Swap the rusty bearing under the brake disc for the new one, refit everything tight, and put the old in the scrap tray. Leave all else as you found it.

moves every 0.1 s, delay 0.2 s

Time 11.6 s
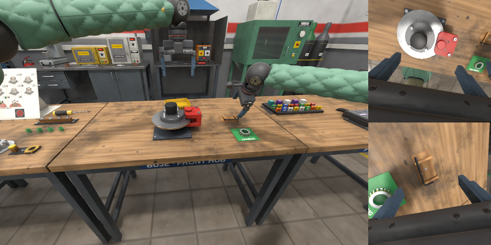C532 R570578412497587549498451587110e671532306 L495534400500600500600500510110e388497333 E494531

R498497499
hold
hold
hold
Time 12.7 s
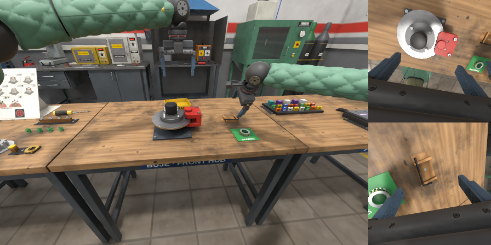C532 R570577412497587550496450587110e671531306 L495534400500600500600500510110e388497333 E494531

R499502498 L493498498
R499508497500500499460 L486497497
R498515497500500499460 L475496496
R498520497500500500460 L467496495
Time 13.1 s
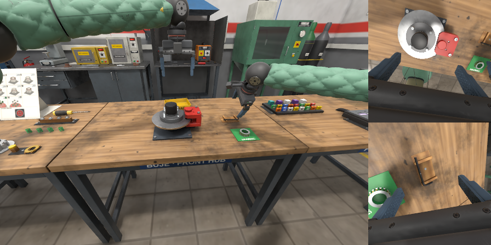C532 R570578411497587550496450587110e671531306 L493534400500600500600500510110e387497333 E494531

R499524497500500500460 L456495495
R499522498500500500460 L451495494e469507486
R499518500500500500460 L445495493e466507482
R499510502501500500460 L446496493e467509482
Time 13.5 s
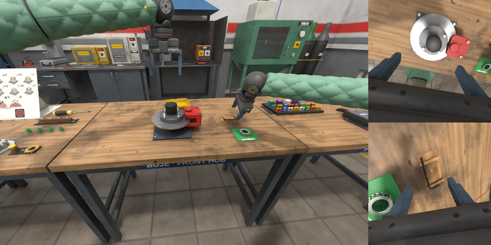C532 R570587411498587550495450587070e671534307 L478533398500600500600500510110e377499329 E494531

R499504501500500500470 L454499494e473511486
R500501500500500500500 L462501495e479510490
L475504496e487509495
L485505497
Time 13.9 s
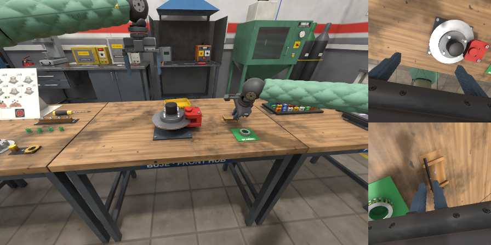C532 R570592412497587550496450587015e672536308 L458533396500600500600500510110e362502319 E494531

L493503498
hold
L499499499
hold
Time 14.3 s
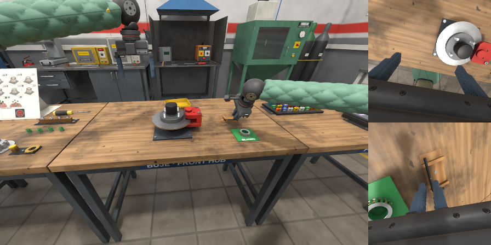C532 R570592412497587550496450587015e672536307 L452535396500600500600500510110e357504316 E494531

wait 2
L499498498
L500497498
hold
L499498498
hold
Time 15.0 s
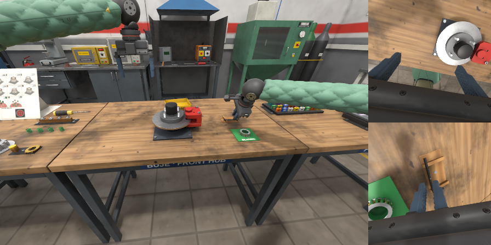C532 R570592412497587550496450586015e672536307 L452534396500600500600500510110e357504316 E494531

hold
R499503502
R499508506
R499513508
R499514509e492502512
R499513508e492500511
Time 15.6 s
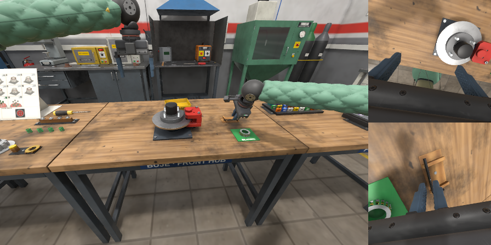C532 R570594413497587550496450587015e671537308 L452534396500600500600500510110e356504316 E494531

R499508505e494502509
R499503501
hold
hold
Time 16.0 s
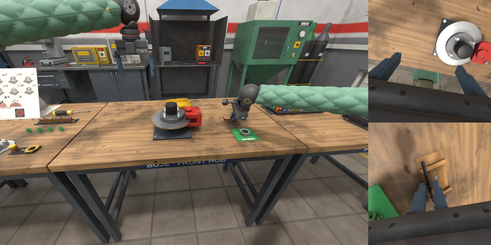C532 R570600416498587550496450587015e670537311 L452534396500600500600500510110e357504316 E494531

R499499499500500500485
hold
hold
R500498499
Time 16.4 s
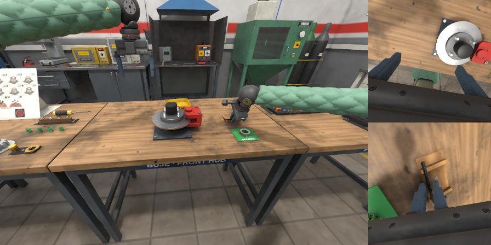C532 R570600417497587550496450587009e670537311 L452534396500600500600500510110e357504316 E494531

hold
hold
R499498499
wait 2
R499493499
R499486499500501501500
R496478498501507506500
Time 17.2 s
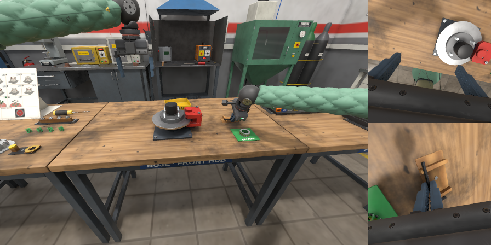C532 R570600417497587550496450587005e670537311 L452534396500600500600500510110e357504316 E494531

R491474496501514512500
R484469493502523521500e498497501
R478468492502530529500
R473467490501535534500
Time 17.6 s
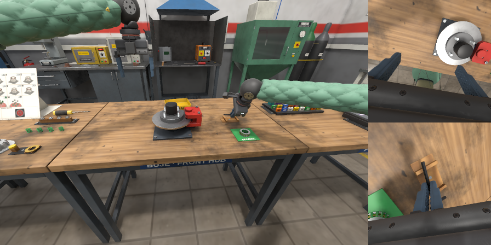C532 R568592416494586551514450585005e670537310 L452534396500600500600500510110e357504316 E494531

R471469489499536536500
R469470489497535538500e498502504
R469472489496533538500e497502505
R469473488494532538500e497503506
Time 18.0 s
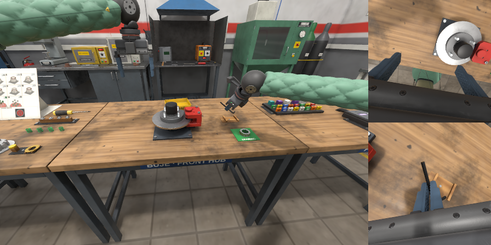C532 R557579412481579558573472562005e671537309 L452534396500600500600500510110e357504316 E494531

R470475488493530538500e496505507
R471477489492529539500e496506507
R471479489491528539500e496508508
R472481489489526539500e495509509
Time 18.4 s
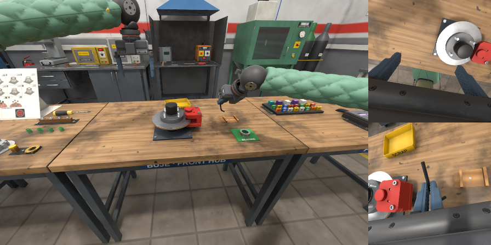C532 R544569408467570564595525521005e671538309 L452534396500600500600500510110e357504316 E494531

R472483489488525540500e495512510
R476488490488523537500e495513510
R479492491488520535500e495514509
R484499493490515528500
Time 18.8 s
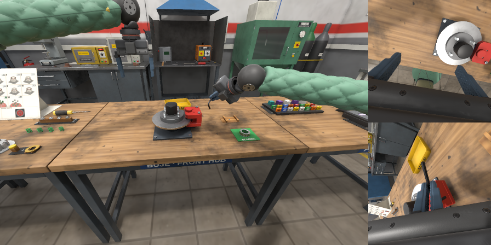C532 R533561404456558568566572481005e670541312 L452534396500600500600500510110e357504316 E494531

R489504495492510521500
R494508497496506512500
R497511498
R499508498
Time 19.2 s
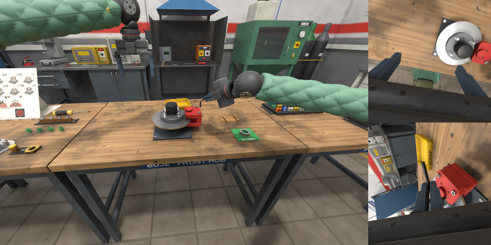C532 R527562402450550570531586460005e670546313 L452534396500600500600500510110e357504316 E494531

R499503499
R499499499
hold
hold
R499500499
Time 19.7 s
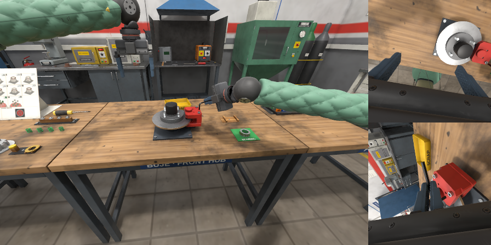C532 R527565401450550571529587460005e670549314 L452534396500600500600500510110e357504316 E494531

R499502499499500500500
R499503499
R499503499
hold
R499500499
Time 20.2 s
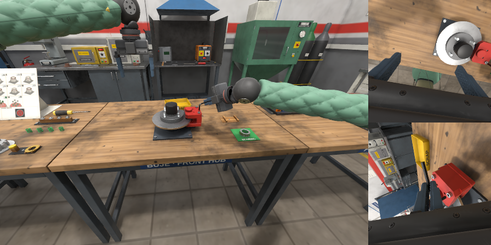C532 R527566402450550570529587459005e670549314 L452534396500600500600500510110e357504316 E494531

hold
hold
R499500498
R499501498
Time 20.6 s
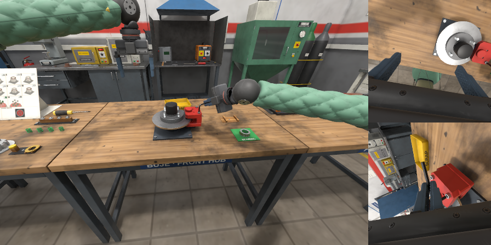C532 R527567402450550570529586459005e670550314 L452534396500600500600500510110e357504316 E494531

R499502499
R499502499
hold
hold
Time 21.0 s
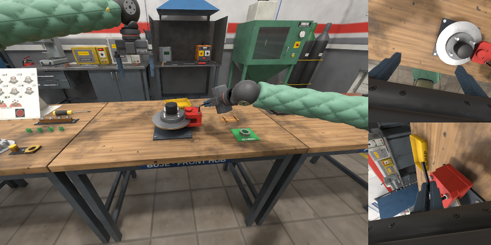C532 R527569402450550570529587459005e670550314 L452534396500600500600500510110e357504316 E494531

R499498499
hold
hold
R499500499
R499501499
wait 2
R497500500500493499500e498496501
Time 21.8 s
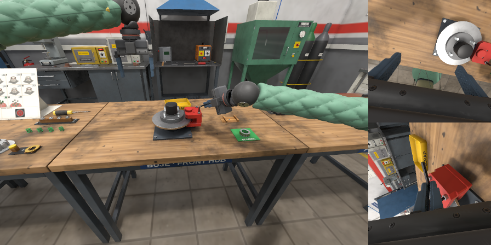C532 R527570402450550570529587459005e670551314 L452534396500600500600500510110e357504316 E494531

R495500502500486499500
R494500503500483499500
R494500503500483499500
R493500503501483499500
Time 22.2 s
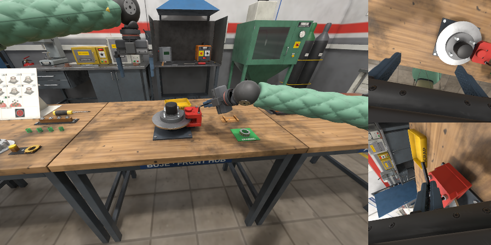C532 R526569402443550565532586462005e670550313 L452534396500600500600500510110e357504316 E494531

R493500503501483500500
R493500502501483500500
R493500502501484499500
R493500502501484499500e491505513
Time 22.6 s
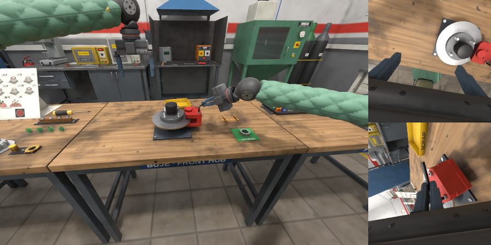C532 R524569404428550549541587471005e671549312 L452534396500600500600500510110e357504316 E494531

R493500501501484499500e491510514
R495499500501490500500e491509512
hold
hold
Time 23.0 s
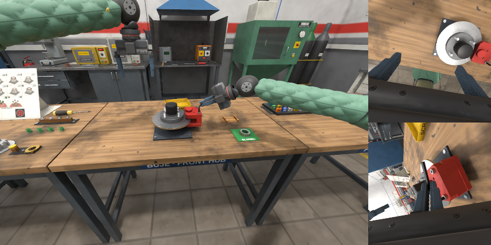C532 R521570405419550530547587482005e669552315 L452535396500600500600500510110e357504316 E494531

hold
R501499498500504500500
R503498498499507500500
R503496498500505500500
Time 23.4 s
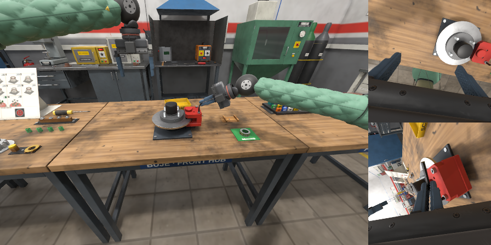C532 R521569405418550528547587483005e668552316 L452534396500600500600500510110e357504316 E494531

R501494498500502500500
R500492499
R500492499
hold
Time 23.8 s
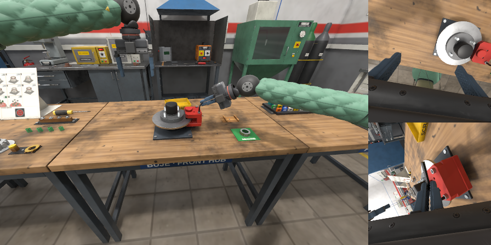C532 R522568405420549534545587480005e670550314 L452534396500600500600500510110e357504316 E494531

hold
hold
R499496499500501499500
R499493501500503499500
